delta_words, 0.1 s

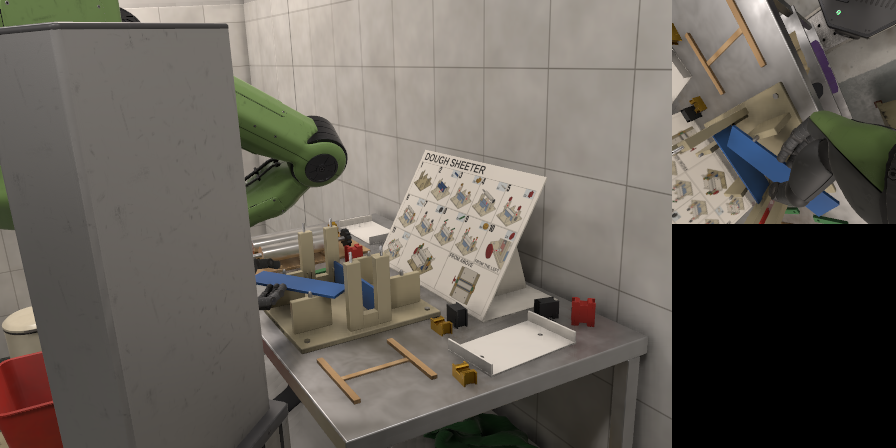R -140 417 1083, 66 5 75, 11 98 -16, 28, tips 15 25 124, 21 68 125, 4 69 125, -13 69 122. Base. Camera 533, -2 28 96, 100 6 0

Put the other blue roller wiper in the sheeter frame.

R down 3 tipaway 0 open 1t500500500i500500500m500500500r500500500 B500500500
